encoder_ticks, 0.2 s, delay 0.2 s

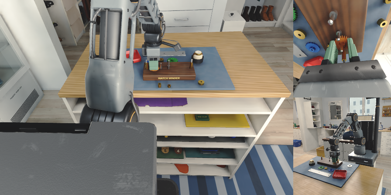R joints 12 22 109 0 49 -102, 478 -89 59, 0 0 -100, -100 -1 0, 28. Torso joints 457. Base. Camera -208 -115 503, 73 7 -68, 5 -100 -5
2185,2301,3292,2047,2600,884,28,457,0,0,2048

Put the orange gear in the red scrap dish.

2185,2300,3292,2047,2600,884,0,457,0,0,2048
